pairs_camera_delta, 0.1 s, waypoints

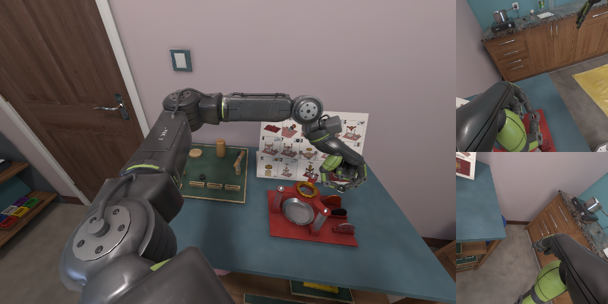R 497 290 150, 0 79 62, 77 -39 50, 96, tips 15 -12 123, 21 106 124, 4 106 125, -13 107 122, -28 104 102. L 283 95 438, -1 97 25, -100 -2 5, 7, tips 18 -31 107, 18 -61 108, 6 -44 68, -10 -41 60, -21 -40 54. Base. Head 51 38. Camera 573, 0 -79 -62

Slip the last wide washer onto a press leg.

R: position x=+0 y=+0 z=+0 rotation rx=+0.0 ry=+0.0 rz=-0.1 | L: position x=-1 y=+34 z=+28 rotation rx=+0.4 ry=-2.4 rz=-1.7 grip=-3 thumb thumb_x=+0 thumb_y=-1 thumb_z=-1 index index_x=+1 index_y=+4 index_z=-2 middle middle_x=+0 middle_y=+0 middle_z=+0 ring ring_x=+0 ring_y=+0 ring_z=+0 little little_x=+0 little_y=+0 little_z=+0 | base forward=+1 left=+0 turn_left=-0.1 | head pan=-0.4 tilt=+0.0
